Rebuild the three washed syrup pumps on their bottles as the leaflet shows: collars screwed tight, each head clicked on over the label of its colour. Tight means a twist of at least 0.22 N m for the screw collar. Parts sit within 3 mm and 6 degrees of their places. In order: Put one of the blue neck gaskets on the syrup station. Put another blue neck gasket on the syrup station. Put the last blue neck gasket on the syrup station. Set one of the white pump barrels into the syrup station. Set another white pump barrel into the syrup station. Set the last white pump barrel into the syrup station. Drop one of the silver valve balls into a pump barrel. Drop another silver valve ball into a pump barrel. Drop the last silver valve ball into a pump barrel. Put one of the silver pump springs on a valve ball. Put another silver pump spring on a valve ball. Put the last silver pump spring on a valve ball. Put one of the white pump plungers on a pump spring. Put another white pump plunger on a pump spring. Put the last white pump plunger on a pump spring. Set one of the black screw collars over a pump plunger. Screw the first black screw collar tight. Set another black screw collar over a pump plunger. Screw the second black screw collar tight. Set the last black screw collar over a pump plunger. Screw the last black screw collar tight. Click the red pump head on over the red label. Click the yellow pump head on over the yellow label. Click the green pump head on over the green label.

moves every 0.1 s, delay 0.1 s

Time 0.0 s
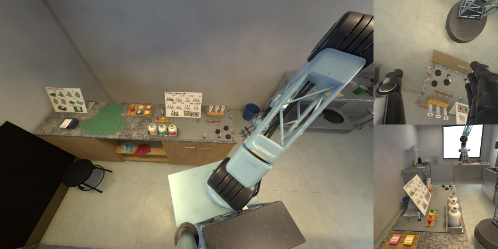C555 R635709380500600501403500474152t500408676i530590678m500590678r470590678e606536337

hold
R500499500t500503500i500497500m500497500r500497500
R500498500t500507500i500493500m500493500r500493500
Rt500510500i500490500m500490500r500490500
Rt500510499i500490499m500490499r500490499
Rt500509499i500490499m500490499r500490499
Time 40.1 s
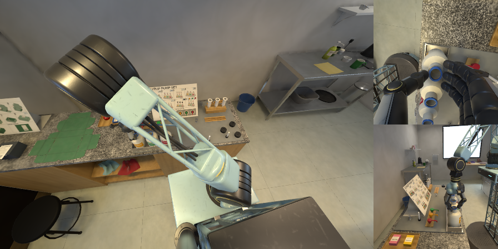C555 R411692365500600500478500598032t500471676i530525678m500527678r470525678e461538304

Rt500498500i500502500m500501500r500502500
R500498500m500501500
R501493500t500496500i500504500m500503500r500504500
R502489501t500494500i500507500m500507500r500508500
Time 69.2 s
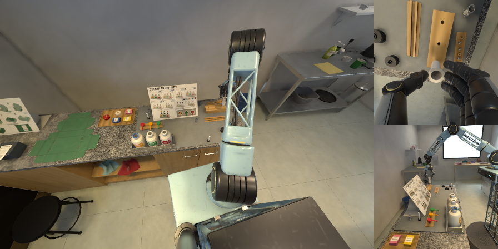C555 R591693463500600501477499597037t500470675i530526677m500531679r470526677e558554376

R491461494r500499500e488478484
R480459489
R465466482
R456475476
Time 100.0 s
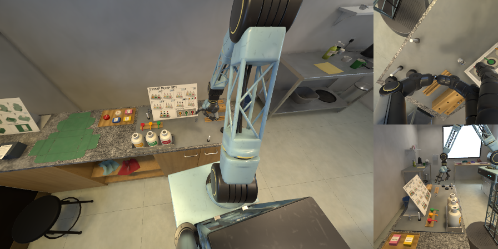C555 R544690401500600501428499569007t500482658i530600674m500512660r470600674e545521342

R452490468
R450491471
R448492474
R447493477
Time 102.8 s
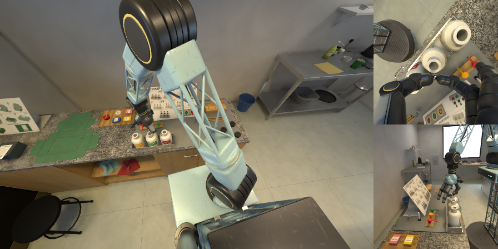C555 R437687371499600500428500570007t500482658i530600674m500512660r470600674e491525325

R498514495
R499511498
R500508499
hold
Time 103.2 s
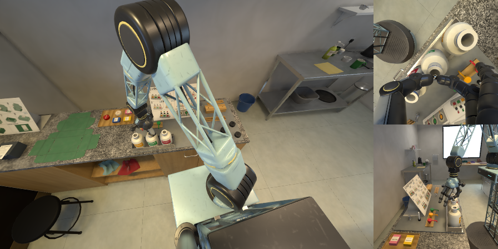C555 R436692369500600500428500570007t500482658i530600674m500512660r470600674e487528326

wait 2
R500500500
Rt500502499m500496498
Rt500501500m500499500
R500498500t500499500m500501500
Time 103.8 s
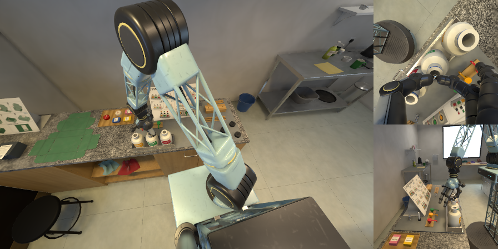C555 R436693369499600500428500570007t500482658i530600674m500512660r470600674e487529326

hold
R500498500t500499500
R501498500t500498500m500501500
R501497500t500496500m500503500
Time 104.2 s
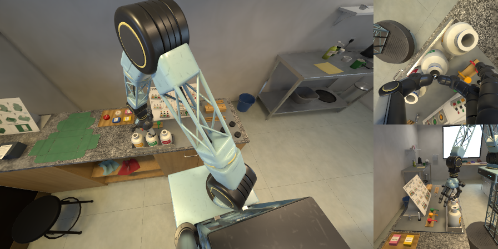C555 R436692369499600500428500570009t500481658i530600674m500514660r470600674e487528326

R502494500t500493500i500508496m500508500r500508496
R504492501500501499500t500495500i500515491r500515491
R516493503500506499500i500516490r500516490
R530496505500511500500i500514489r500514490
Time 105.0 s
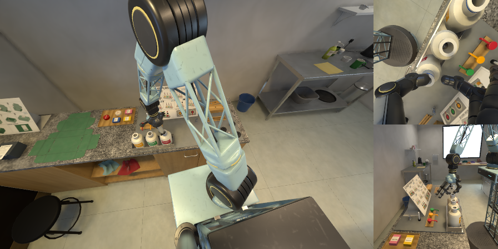C555 R456689373500600500446499584023t500475658i530623658m500522660r470623659e496523325

R557503518500515500500
R558503520500515500500r500501499
R558505522500515499500
R556505524500514499500
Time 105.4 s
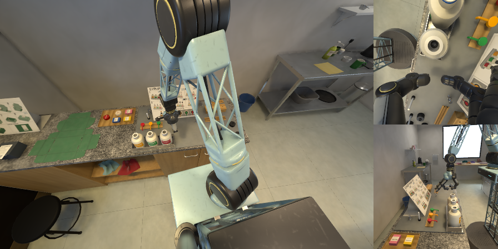C555 R481690381499600500466499594023t500476658i530625657m500522660r470624657e506521329

R554505527500514499500
R553505529500515500500
R551506531500514500500
R550506534500514500500
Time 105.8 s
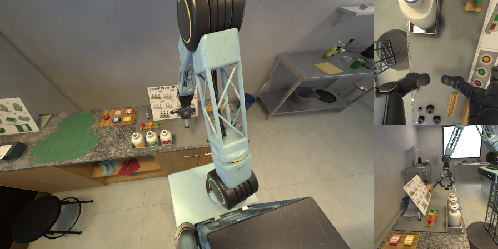C555 R503693393499600500487500599023t500476658i530625657m500522660r470624657e515522337

R548506537500514499500
R547507538500515499500
R544507540501515500500
R543507542501514500500e512517525
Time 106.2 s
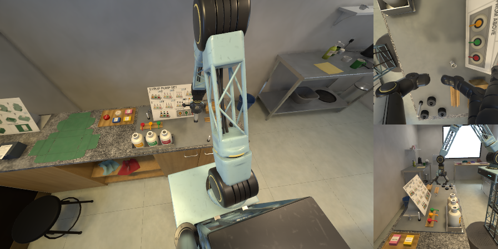C555 R523695409500600500508500600023t500476658i530625657m500522660r470624657e524527347

R541508544500514500500e510520526
R538508546501514499500e510522527
R536509548501514499500e511524528
R535509548501514500500e510526528
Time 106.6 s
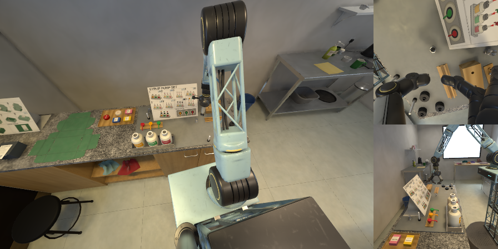C555 R540699428500600500529500596023t500476658i530624657m500522660r470624657e529535359

R533510550501515500500e510529529
R530510552501515500500
R528510553501514500500
R526512553501514499500
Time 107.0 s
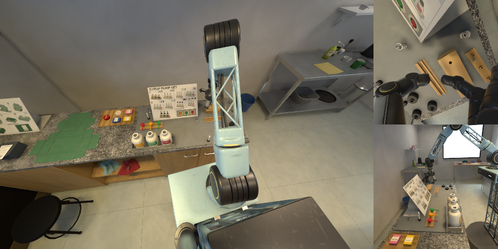C555 R554703449499600499549501587023t500476658i530624657m500522660r470624657e533548371

R524513553501515499500
R521514552501516500500
R518515547502515500500
R515517540502514500500
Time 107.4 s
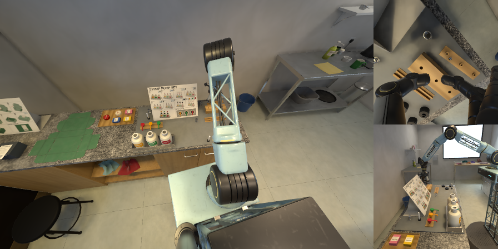C555 R564708471499600499567501574023t500476658i530624657m500522660r470624657e537566384

R508519528501510500500
R503520517501506500500
R501516507
R501511502
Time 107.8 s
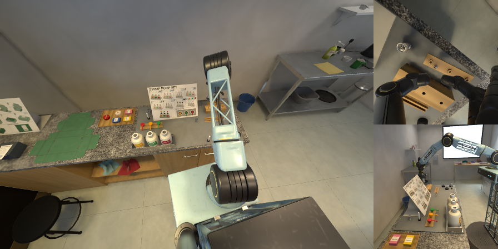C555 R567717482499600499576501565023t500476658i530624657m500522660r470624657e539581391

R501505500
hold
R500500499
hold
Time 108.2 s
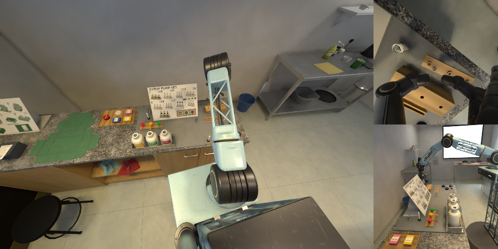C555 R567719482499600500576500565023t500476658i530624657m500522660r470624657e540583392

hold
hold
R500503500
R500508500
R500516500
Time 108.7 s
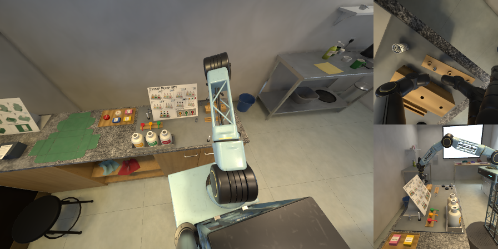C555 R567719482499600500576500565023t500476658i530624657m500522660r470624657e540583392

R499521500
R499522500
R500518501
R500514500
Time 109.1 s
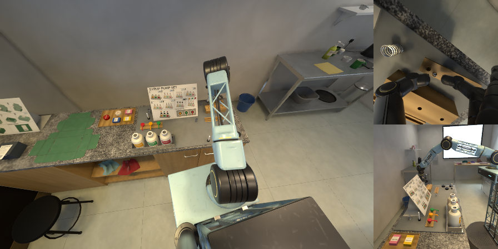C555 R567728482499600500576500565023t500476658i530624657m500522660r470624657e540589394

R500509500
hold
R499502500
hold
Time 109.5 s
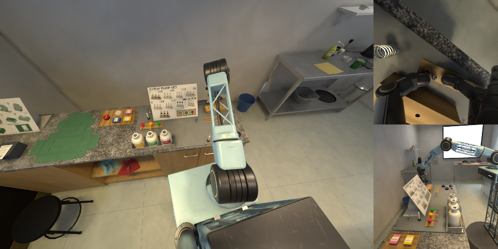C555 R567731482499600500576500565022t500476657i530624657m500522660r470624657e541591395

Rt500499501
R499500500
hold
R500500500t500503500m500497499
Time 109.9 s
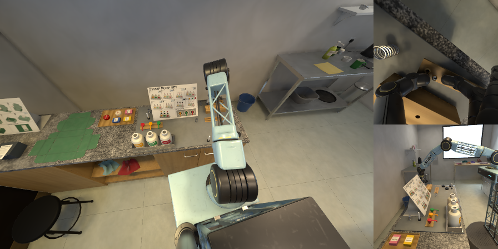C555 R567731482499600500576500565023t500476658i530624657m500522660r470624657e541592395

Rt500505500m500495500
Rm500495500
Rt500504500m500495500
Rt500504500m500495500
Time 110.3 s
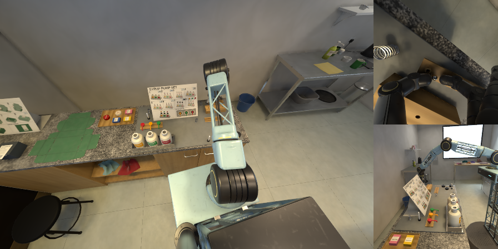C555 R567731482499600500576500565014t500480658i530624657m500517660r470624657e541592395

Rm500495500
Rt500504500m500495500
Rt500500499m500499499
Rt500501498i500497503m500497497r500497503
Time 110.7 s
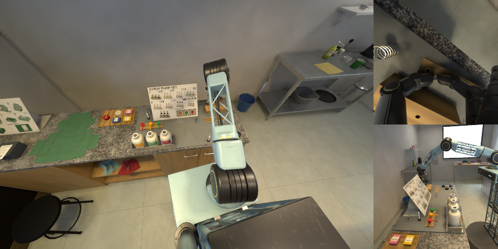C555 R567731482499600500576500565008t500482659i530624657m500513661r470624657e541592395

Rt500501498i500493506m500496497r500493506
R500498500t500503499m500495498r500493506
R501493500t500502499i500492506m500497499r500492506
R500485498i500493505r500492506
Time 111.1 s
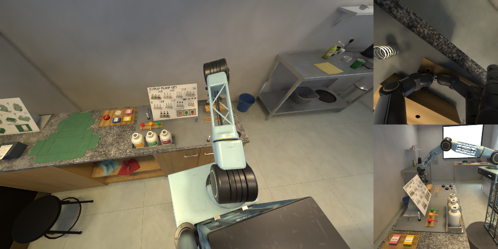C555 R567731482499600500576500565007t500482658i530618662m500512660r470619662e541591394

R498476494i500494505r500493505
R494468487i500494504r500495504
R489465474i500497502r500497502
R485466464i500502499
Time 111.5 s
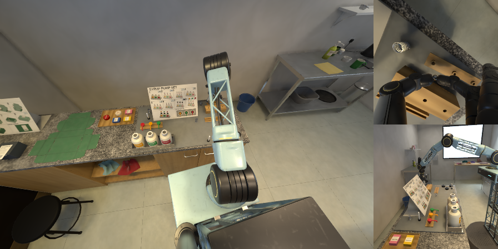C555 R565720478499600501576500565007t500482658i530611668m500513660r470611668e539583391

R480470457i500500499
R477474455e478456473
R475477453i500499500e478459472
R474479452t500502499i500498501m500496499r500499501
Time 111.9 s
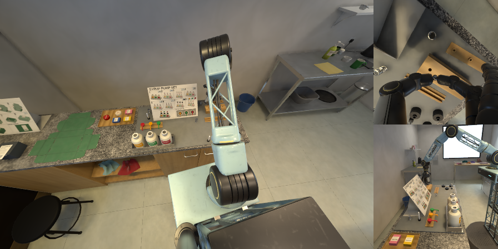C555 R557708461499600501576500565007t500482658i530610668m500513660r470610668e532562381

R473481452t500503499i500497502r500497502
R471482453i500494504m500495498r500496502
R468484455i500494504r500496502
R467485455499499500500t500503499i500494504r500496502
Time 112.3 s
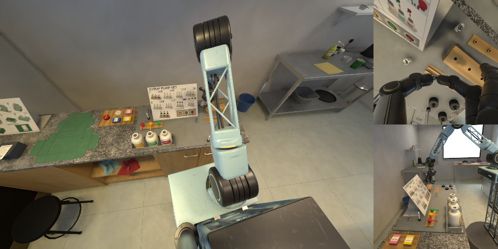C555 R545700441499600501576500565006t500483658i530606670m500512660r470606670e525546368

R466486455i500495503r500495503
R464487456
R462488458
R461488459r500499500
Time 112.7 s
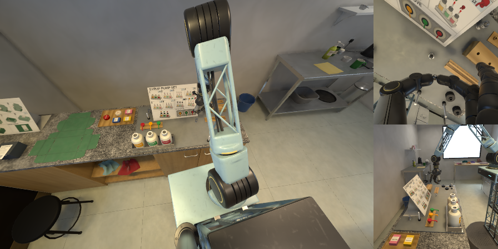C555 R530694422499600501575500566006t500483658i530601673m500512660r470602673e518534355

R460489460
R459489462i500501499r500501499
R458490464i500502498r500503499
R456491465499499500500i500502499r500502499
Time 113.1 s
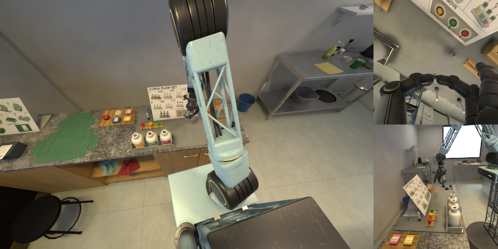C555 R513690405499600501575500566005t500483658i530601673m500512660r470601673e510526341

R455491465t500503499i500501500m500495498r500500501
R453491467i500499501r500498501
R452492470r500498501
R451493471
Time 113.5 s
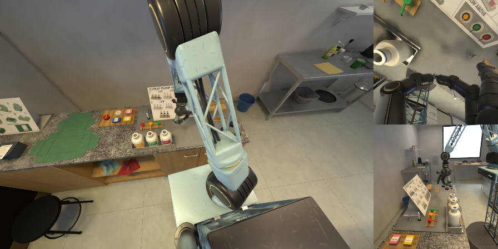C555 R494686391500600501575500566005t500483658i530602673m500512660r470602673e503521328

R450493473
R449493475
R448494477500499500500
R448495478t500503498i500498501r500499500
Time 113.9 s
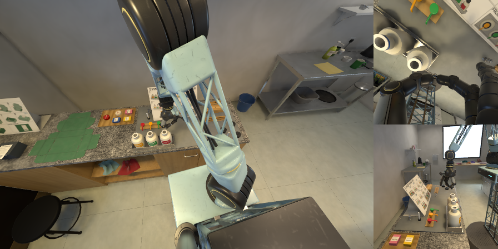C555 R473683380500600501575500566005t500483658i530602673m500512660r470601673e495520317

R447495479
R446495481
R446496482
R445497484e476510484
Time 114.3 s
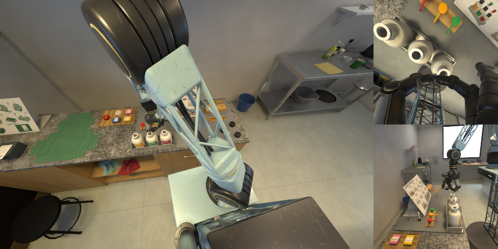C555 R450681371500600500575500567005t500483658i530600674m500512660r470600674e486521308

R445498486
R447499488
R452500491
R460502492500499500500
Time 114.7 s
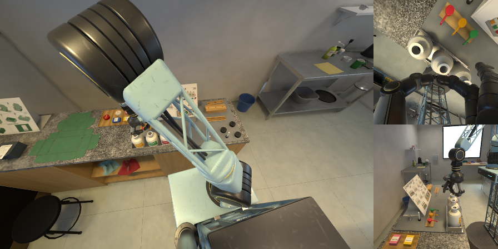C555 R427680365500600500574500567005t500483658i530600674m500512660r470600674e476526302

R470506494t500502499i500501499m500496498r500502499
R480508497i500505497m500497498r500505498
R492509499i500507496r500507496
R498508500i500507496r500507496
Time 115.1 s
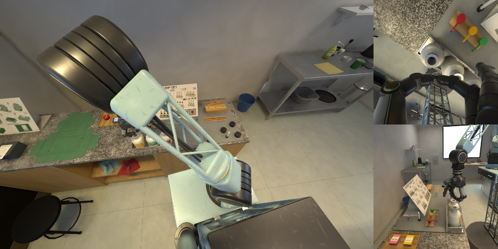C555 R416683363501600500574499567005t500483658i530602672m500512660r470603672e468531300

Ri500506497r500505497
R501501500500500501500
hold
hold
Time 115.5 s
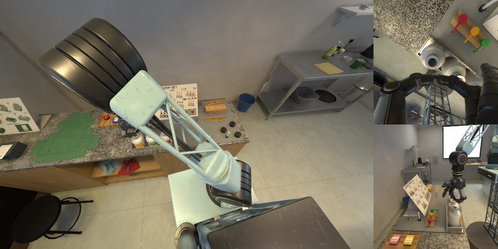C555 R416684363500600500574500567005t500483658i530610669m500512660r470609669e468532301

Ri500501499r500501499
hold
R499500501
R496502503
R492505504
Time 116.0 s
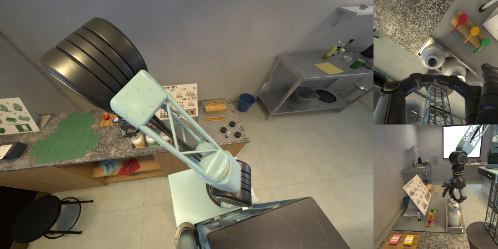C555 R416684363500600500574500567005t500483658i530610668m500512660r470610668e467532301

R489510506
R489513506
R492514504
R497513501
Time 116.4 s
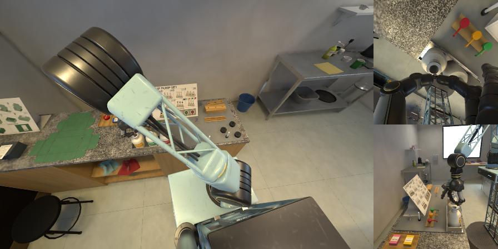C555 R411688365500600500574500567005t500483658i530611668m500512660r470610668e464536303

R500509500
R501506500
hold
hold
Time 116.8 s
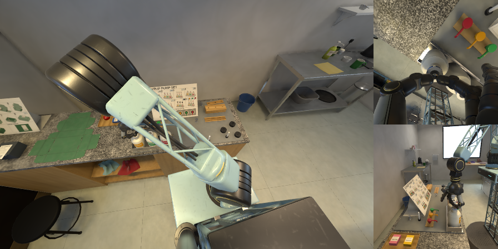C555 R411692365500600500574500567005t500483658i530611668m500512660r470610668e461539305

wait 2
R500499500
Rt500501500m500499500
R500498500t500499500m500501500
hold
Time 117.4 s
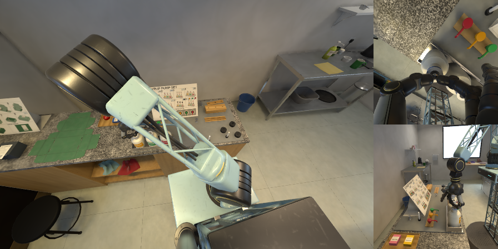C555 R411692365500600500574500567005t500483658i530611668m500512660r470610668e461538305

R500498500m500501500
R500498500t500497500i500505496m500505500r500505496
R500494500t500494500i500509493m500508500r500510493
R501490500t500493500i500511492m500509500r500510493
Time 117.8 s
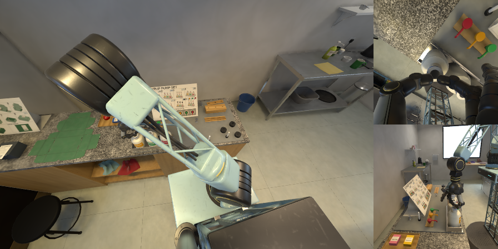C555 R411691365500600500574500567008t500482658i530611667m500513660r470610667e462538305

R501485500t500495500i500508494r500508495
R500482500i500506496r500506495
R500485500
R500492500i500502498r500503498
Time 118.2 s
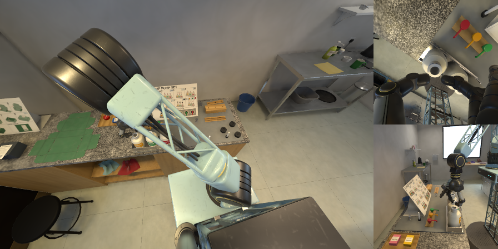C555 R411686365500600500574500567022t500476658i530622659m500522660r470622659e464535303

Ri500501499
hold
hold
R501499500
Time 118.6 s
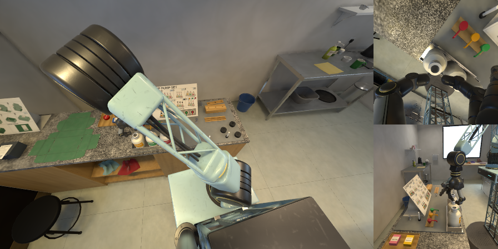C555 R411684365500600500574500567024t500475658i530624657m500522660r470625657e465534302

Rt500493508i500496504m500508507r500495504
Rt500474518i500485512m500529518r500485512
Rt500449520i500475517m500547519r500474517
Rt500445512i500476515m500553511r500472517
Rt500455501i500480510m500537502r500479511
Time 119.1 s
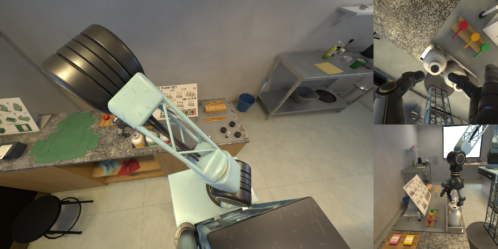C555 R411684365500600500574500567071t500454675i530612667m500548678r470612667e465534302

Rt500474496i500487505
Ri500493503m500511497
Rt500495498m500507498
Rt500500499i500496501m500502499r500497500
